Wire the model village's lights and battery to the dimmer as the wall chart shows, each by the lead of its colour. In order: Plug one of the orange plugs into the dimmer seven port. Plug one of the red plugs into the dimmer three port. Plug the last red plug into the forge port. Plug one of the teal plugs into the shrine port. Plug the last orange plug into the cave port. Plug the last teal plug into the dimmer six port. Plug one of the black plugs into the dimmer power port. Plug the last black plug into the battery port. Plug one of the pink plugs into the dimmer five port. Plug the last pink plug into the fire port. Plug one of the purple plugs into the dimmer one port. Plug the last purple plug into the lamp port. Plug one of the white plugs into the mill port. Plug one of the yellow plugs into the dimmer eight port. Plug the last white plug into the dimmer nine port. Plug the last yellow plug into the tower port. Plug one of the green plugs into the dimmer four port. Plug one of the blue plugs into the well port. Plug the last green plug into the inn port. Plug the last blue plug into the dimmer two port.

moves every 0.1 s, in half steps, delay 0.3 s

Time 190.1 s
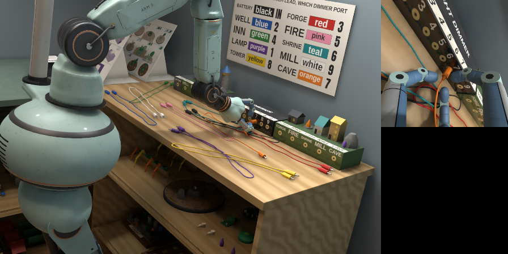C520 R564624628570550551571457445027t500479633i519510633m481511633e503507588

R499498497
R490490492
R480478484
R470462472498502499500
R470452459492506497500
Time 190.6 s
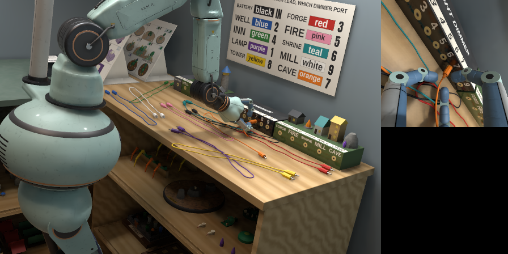C520 R563623627570550551571457445027t500479633i519510633m481511633e503506587

R495454445481518493500
R525462432469530491500
R546470425464540493500
R558476421465546498500
R564484419471548502500
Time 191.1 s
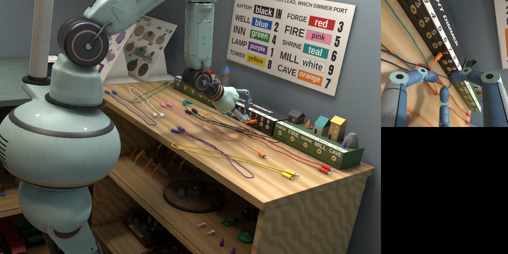C520 R559613615576552540564449443027t500479633i519510633m481511633e497496584

R564488419478550509500
R564492417486550514500
R564496417496550516500
R564500417506548517500
R565506415514546520500
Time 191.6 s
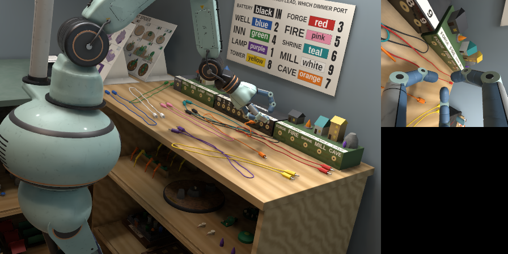C520 R575608593581558492541434437027t500479633i519510633m481511633e492491583

R565510415522542516500
R564514417529540515500
R563518414535536510500
R560524422535528504500
R552536438527520501500
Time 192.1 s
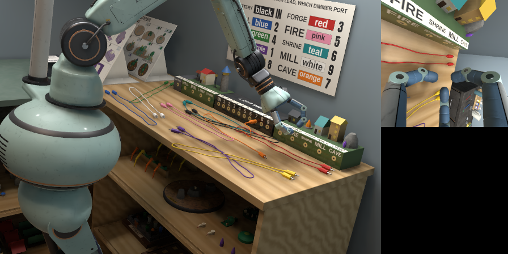C520 R592610569561573470520449417027t500479633i519510633m481511633e499495575

R540542461517514500500
R528538482509506499500
R517528495
R506516500500500500500
hold
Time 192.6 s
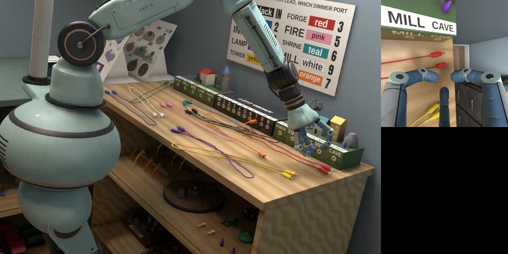C520 R606619553552582477503471404027t500479633i519510633m481511633e510505563

hold
hold
R514508497500490500500
R527516495500480500500
R532522495500476500500
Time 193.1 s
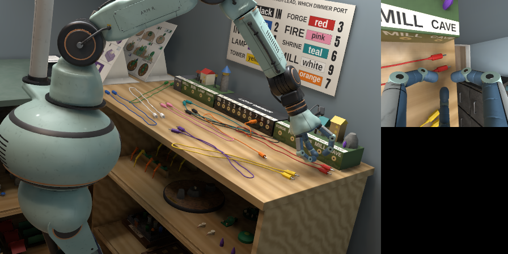C520 R607621553552582477503472404027t500479633i519510633m481511633e512509562

R532522495500478500500
R524524494501486498500
R513522494
R501518492500504500500
R491510488500514500500
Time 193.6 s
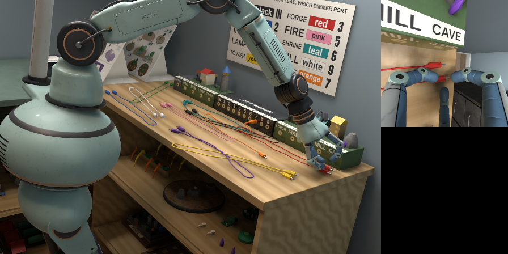C520 R614626552555582486519471406027t500479633i519510633m481511633e515514559

R486506486500524500500
R484502486500530500500
R485500488500532500500
R486498491500534500500
R486500491500536500500
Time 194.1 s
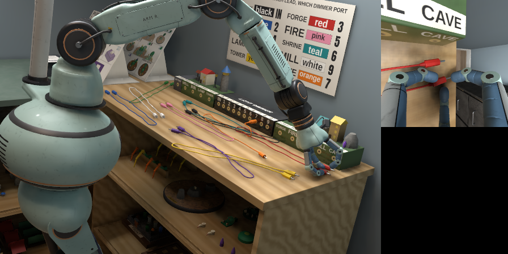C520 R614630549554582482510472405027t500479633i519510633m481511633e517517559

R488500491500534500500
R490500492498532499500
R490502492498528499500
R496504499500516500500
R499506504
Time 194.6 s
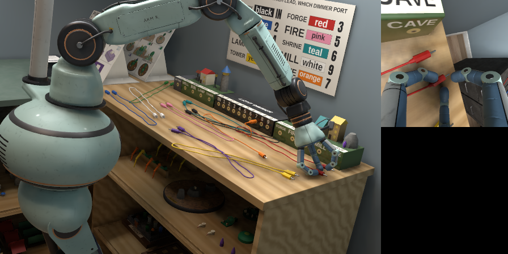C520 R609630546545582465477472407027t500479633i519510633m481511633e517519562

R501508509
R500508511
R501506509t500499500
hold
hold
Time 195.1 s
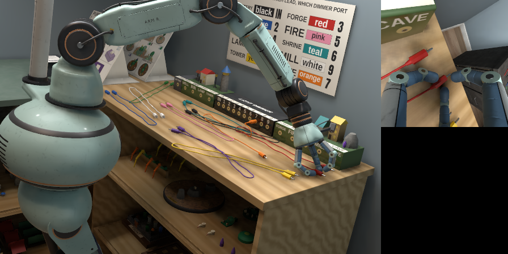C520 R608631546541582460468472409026t500480632i519510633m481511633e517521564

Rt500497501
R499506502499502502500
R499506504499508502500t500496502
R499504504498516499500m499499500
R500504506498518499500
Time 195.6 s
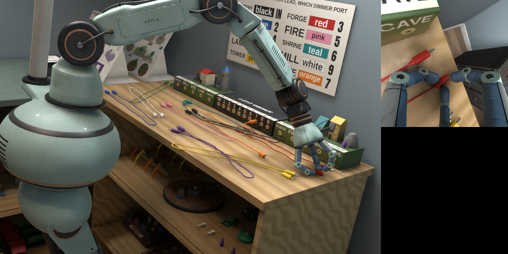C520 R608631547541582460468472409026t500480631i519510633m482511633e517521565

R501506504498518499500t500496502m499499500
R499506502500512500500t500496502
hold
Rt500504501i495498500m504497500
R502506501497500501500t500505500
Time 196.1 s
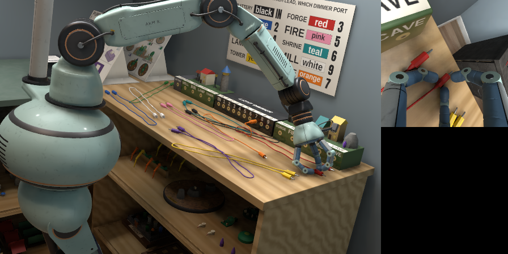C520 R608631548536582455457472414027t500479632i519510633m481511633e518524566

Ri495498500m504498500
Rt500505500i495497500m504498500
R499504497i496497500m504498500
Rt500504500i495497500m504498500
Rt500499500i498499500m500499500
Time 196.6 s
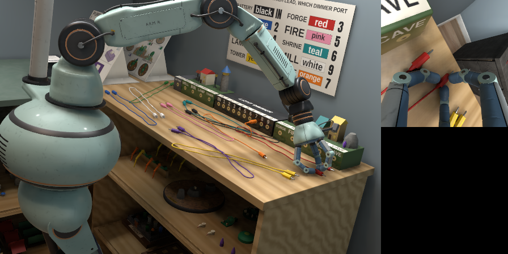C520 R608631548535582455455472415018t500483632i514508633m485508633e518525567

Rt500501499i497498498m502498498
Rt500503497i495497496m504497496
hold
R500500500i496498498
R500492500t500504498m505497497
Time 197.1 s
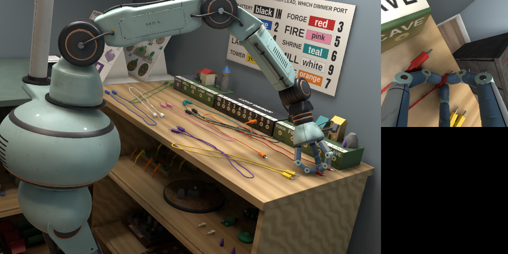C520 R608631548535582454455472415012t500485633i511507633m488507633e518525567

R500482500i499499500
R500474500t500503498i501500501m504496497
R500472500
R500472500i501501501m503495497
R500480500
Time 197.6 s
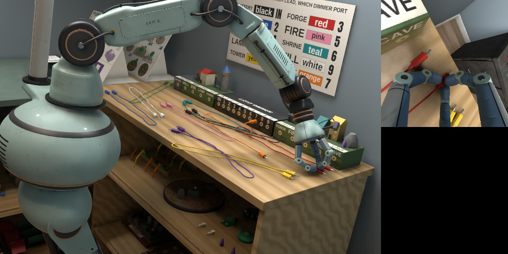C520 R608629548535582454455472415009t500486632i508505631m489508632e518523567

R500492500
hold
Rt500502499i501501502m501496498
hold
R497494501i501501501
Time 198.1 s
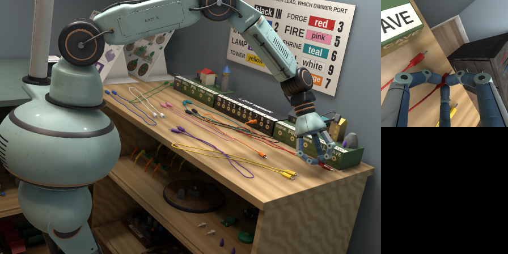C520 R608624548534582454455472415010t500485632i509505631m489508632e517520567

R494480506t500502498
R486464521500496500500i499499498m502497498
R474448537500492500500
R459438555499484497500t500502499
R446438572499474497500i499499499
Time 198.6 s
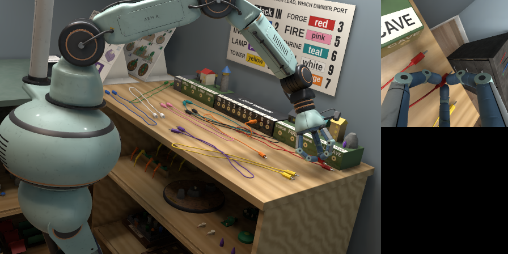C520 R607621549535582454455472415011t500485632i510506632m488507633e516518567

R438442584499468497500
R434448587499466497500m503497498
R434456589499464497500t500503498i499499499m503496497
R432460592501462498500t500504498i498499499m504496497
R430468592501462498500m504496496
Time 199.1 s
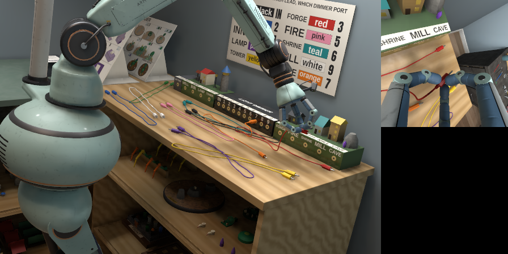C520 R594605567546580463474472408010t500485632i509505631m488507632e503498573

R429474596499462496500i497499499m505495496
R431482596499462496500t500505497
R430488598499462497500i498499499
R429496596499460497500
R429504596499460496500
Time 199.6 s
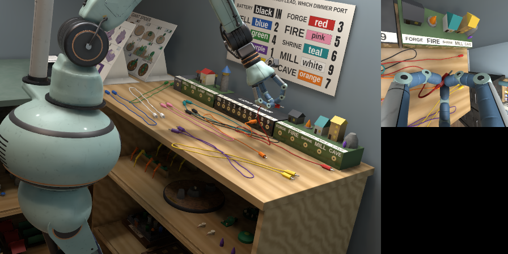C520 R575595593560578481507471404009t500485632i507504630m488507632e485483578

R432514594501462496500
R433520597501462498500
R434528595499462497500
R434534593499460496500
R435540591501462496500
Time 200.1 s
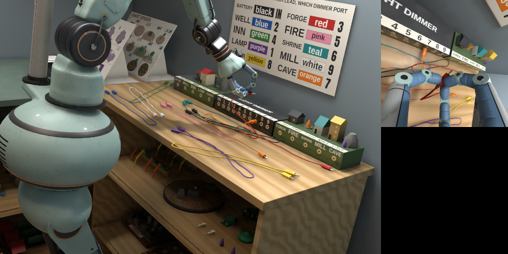C520 R556595620566575503539469413008t500485632i507504629m488507632e474478584

R436546589501462498500i500499500m505494495
R441550585499464497500
R449554577499466496500
R474548548501474496500
R507538509503484499500
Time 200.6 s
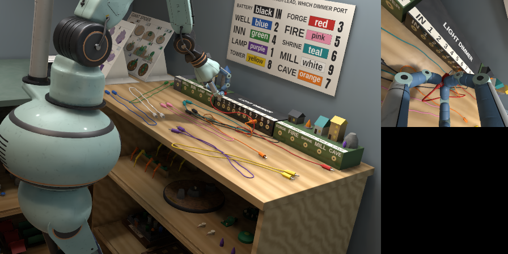C520 R539604643564573524564467430008t500485632i507504629m488507632e472482595

R535530479502492501500
R550526469t500504497i502501501m504494496
R548528479t500503498i503502502m503495497
R540534500
R530532511i500501500m503497497
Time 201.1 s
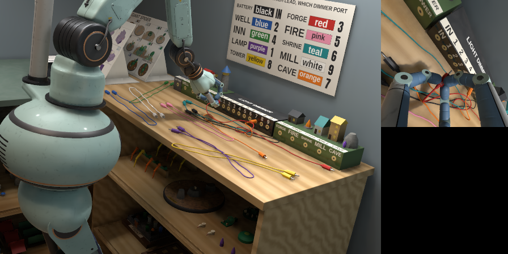C520 R537617651559572536576465444008t500485632i507503629m488507632e477490602

R521526512t500502498i500501500m502497498
R512514509
hold
R500500500t500502499
hold
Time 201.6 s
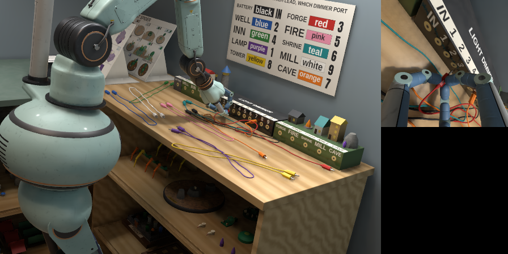C520 R545625651559572536576465445010t500485632i509505631m488507632e485498604

hold
hold
R507504505500496500500
R514506509498492499500
R514504509
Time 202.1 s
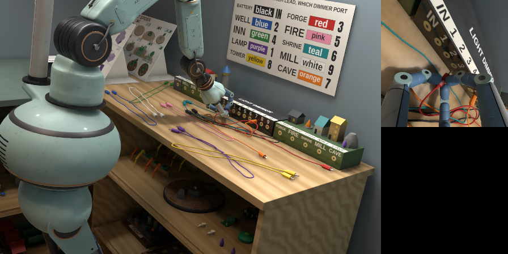C520 R546625652559572536576465444010t500485632i509505631m488507632e486499604

R510500508500498500500
R507500505
R504500501503498499500
R502500501507498492500
R501498503511500483500
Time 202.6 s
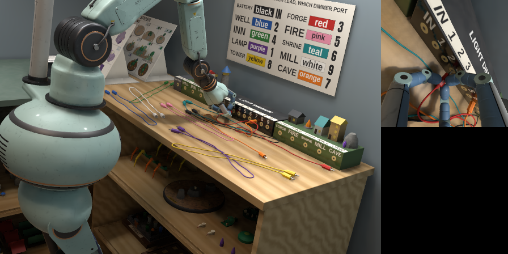C520 R548626654558572538578465448010t500485632i509505631m488507632e487500604

R499498502514500479500
R499496502514500479500
R500498500514500479500
R500496500514500479500
Ri500499500
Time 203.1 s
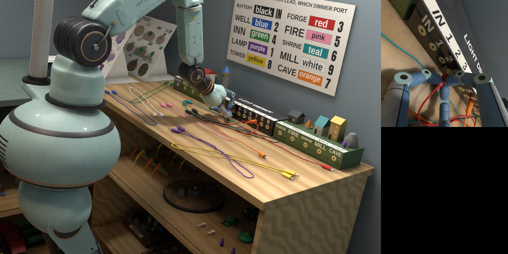C520 R549625654566561544573460445010t500485632i509505631m488507632e488503605

R502500501504498495500
R502500501
R502500501500500500500
hold
Ri499500500m503497498
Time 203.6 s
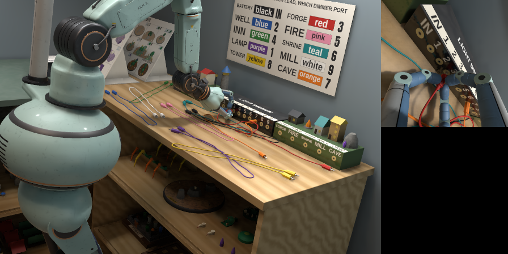C520 R549624654572550549569457442010t500485632i509505631m487507632e490508608

Rm502497498
R500502500
hold
Rm503497498
Rt500503498
R502500501
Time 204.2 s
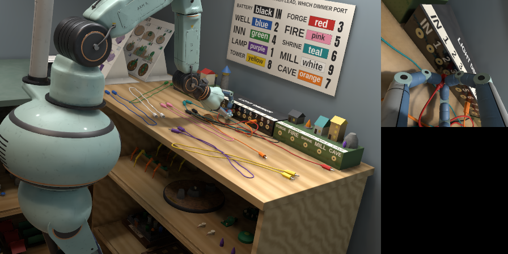C520 R549624654572550549569457442010t500485632i508505631m487507632e490508608

R504500501
R503500503i499500499m504496497
R505500504t500504498i498499499
R505502504i497498498m505495496
R505502504t500505497i497498498m506494495
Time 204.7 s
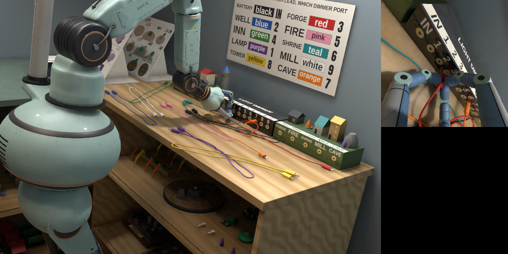C520 R549624654572550549569457442010t500485632i508505631m487507632e490508608

R505500504t500506497i497498498m507494495
R505500504i497498498m508493495
R506500502
R506502502t500506496
Rm508494494
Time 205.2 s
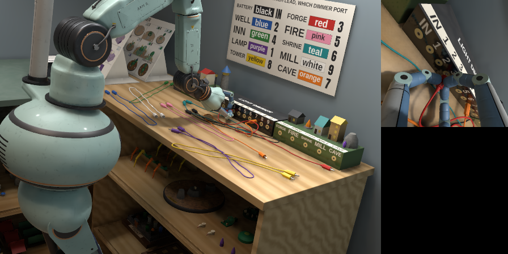C520 R550624655572550549569457442008t500485632i506503629m488507632e490508608

hold
hold
Rt500507496i497499498m509493493
Rt500508495i497498497
R501500503t500506496i498499499m508494494
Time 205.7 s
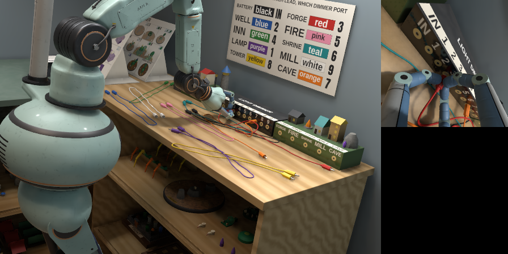C520 R550624655572550549569457442007t500485632i505503628m488507632e491508608

R503500503t500505497i499500500m507494495
R505500504
R507502505t500506496i498499499m508494494
Rt500507495i497498498m509493493
Rt500508495m510493492
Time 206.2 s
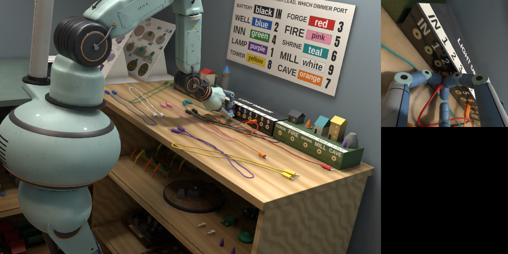C520 R551624655572550549569457442007t500485632i505503628m488507632e491508608

hold
hold
R502498501t500504498i498499499m505496497
Rt500499500i499500500m501500500
R500500500t500498500i502501500m498501500
Rt500498500
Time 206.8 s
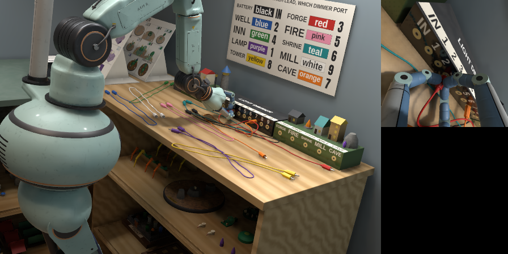C520 R551625655572550549569457442007t500485632i505503628m488507632e491509608

hold
Rt500499500
R490500492
R479500486t500501500
R481502487500496500500t500501500i504503502
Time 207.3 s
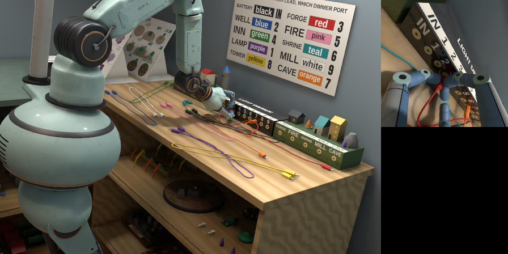C520 R551624655572550549569457442011t500483632i507504628m486508632e491508608

R488504491500492500500i506503503
Ri506504503
R498502499i504502503
hold
Rt500505500i497498501m504498500
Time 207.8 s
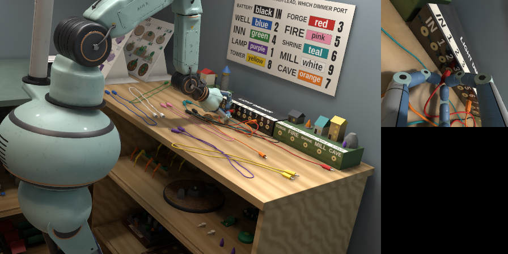C520 R547625653570550551571457444013t500484632i510506630m486508632e491508607

hold
Ri496498500
Rt500504500i496498500m504498500
Rt500504500i496498500m504498500
Ri496498500m504498500
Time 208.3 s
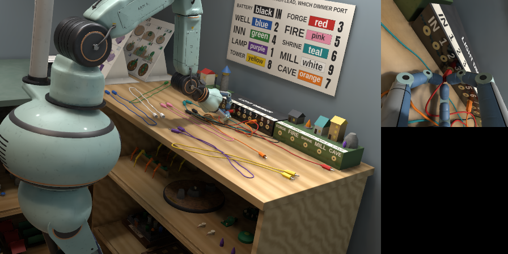C520 R547625653570550551571457445009t500488632i511506632m489506632e491508607

Rt500501500i498499499m501499499
Rt500503498i495497497m505497497
Rt500506496i492495494m508495494
hold
R505500504t500505497i493496495m507496495
R510500508i494497496
R516500510i494496496
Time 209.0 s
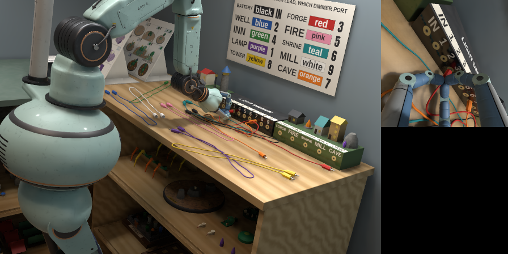C520 R547625653570550551571457445004t500490633i508505633m491505633e491508607

R517500511t500506496i493496496m509496495
R519500511t500507496i493496495m510496494
R519500513
R519500513t500506497i495497497m508497496
Rt500505497m507497496
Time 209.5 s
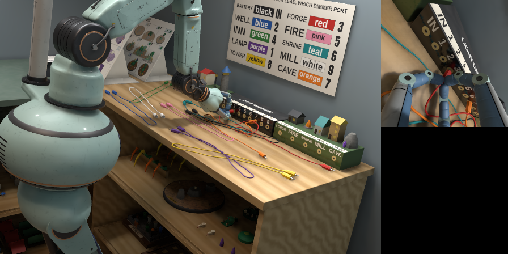C520 R547625653570550551571457445004t500489633i507504632m490505633e491508607

R512502509i498499499
hold
hold
R507502505
R502502501m506497497
R500502500t500501499i502501500m503499498
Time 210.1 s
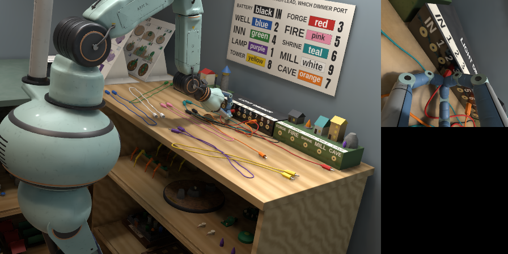C520 R549625654570550551571457445002t500490632i505503630m490505632e491508607

Rt500494500i509505501m496502499
Rt500489500i513507502m491505500
Rt500488501i513507503m490505501
Rt500493500m493504501
Ri504502500
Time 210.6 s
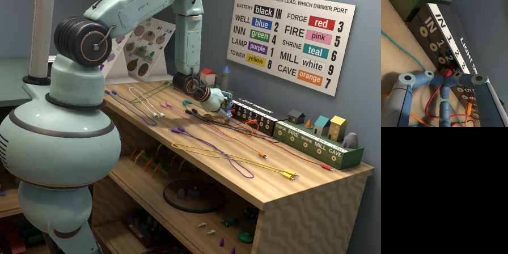C520 R548625654570550551571457445002t500490632i506503630m491506632e491508607

Ri501501500
hold
R499500497
R493498495
R486496491
R481494487
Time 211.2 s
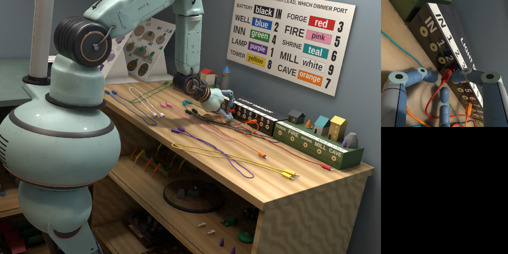C520 R548625654570550551571457445027t500478632i519511633m481511632e491508607

R486494491
hold
hold
hold
R490490492
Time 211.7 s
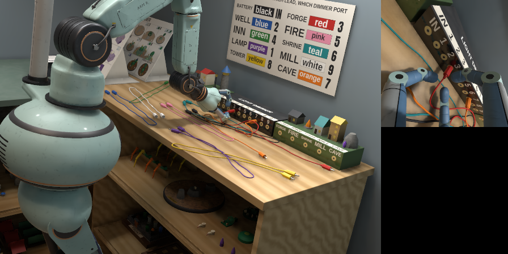C520 R545624651570550551571457445027t500478632i519511633m481511632e490507606

R481478482
R471464468501500503500
R474454454504502506500
R503454433512506515500
R539460416519508524500
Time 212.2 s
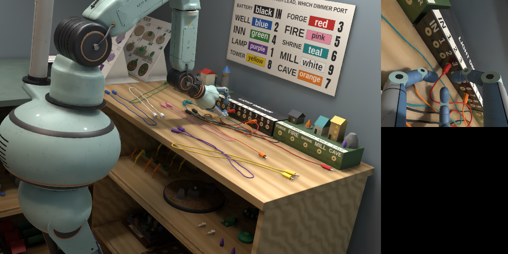C520 R542621649570550551571457445027t500478632i519511633m481511632e489504605

R563466404519510528500
R571472398518510528500
R576476396514510526500
R576480396508510524500
R575486398503508520500
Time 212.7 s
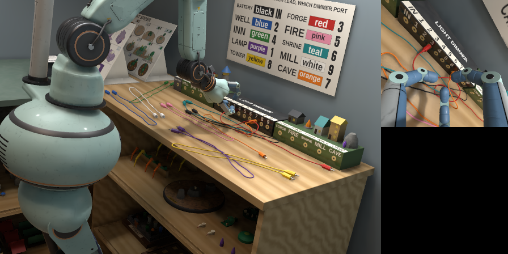C520 R550610628564555554573478435027t500478632i519511633m481511632e490491587

R576490396498508518500
R576496396489508517500
R576500396484508515500
R575504398481510512500
R577508398476512508500
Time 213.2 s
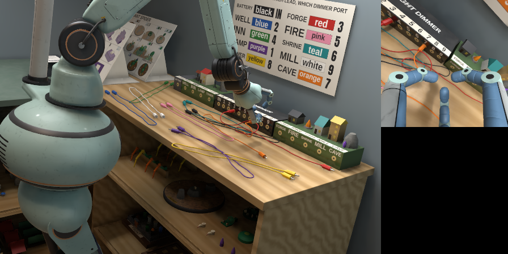C520 R570606599556565551570496429027t500478632i519511633m481511632e495487565

R577514398472512507500
R575518400471512504500
R573524403470514500500
R572528407469512497500
R558524429468500495500
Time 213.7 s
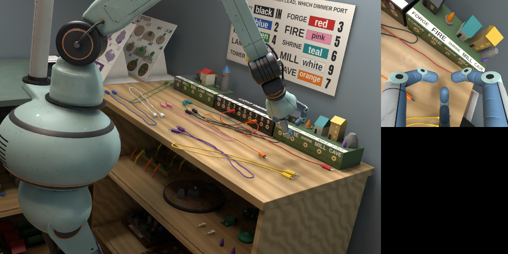C520 R589608573553578534565488425027t500478632i519511633m481511632e500492555

R541520451465484491500
R521512478462466493500
R508506496462452495500
R502504505462446495500
R503504503462444495500
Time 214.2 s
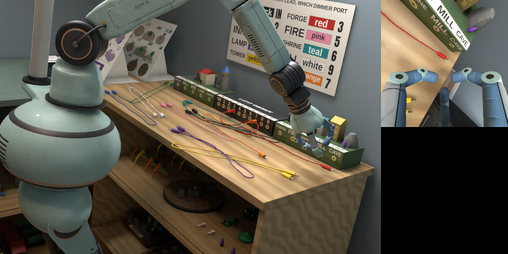C520 R607615550557582509565462434027t500478632i519511633m481511632e508502550

R503504503462444495500
R501502503462446495500
R501502503462446495500
R504502501463446495500
R504504501463446497500
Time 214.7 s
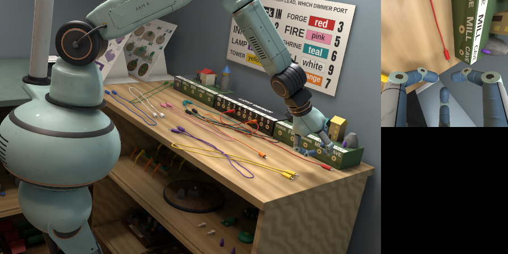C520 R608616550557582508582444491027t500478632i519511633m481511632e509503551

R502504501461444496500
R501504503462444495500
R503504503462446495500
R503504503462446495500
R504502501462444495500
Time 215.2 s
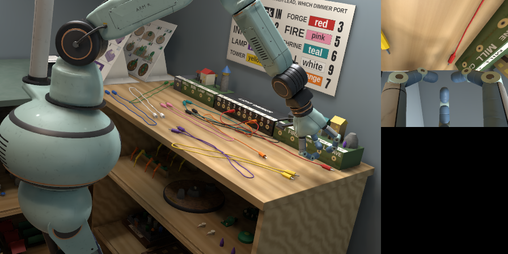C520 R609616551557582508568448552027t500478632i519511633m481511632e510504551

R504502501463446495500
R502502501462446495500
R503502503462446495500
R503502503462444495500
R504504501462444495500
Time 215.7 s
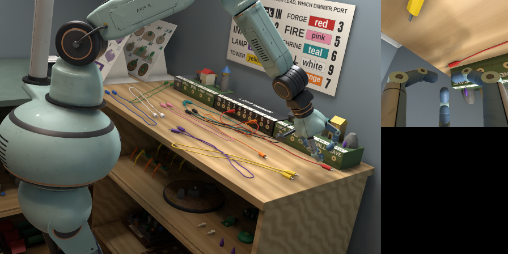C520 R609617551557582508527472592027t500478632i519511633m481511632e510505551

R502502501462446495500
R502502501462446495500
R504502501462446495500
R504504501461444496500
R503504503463446497500
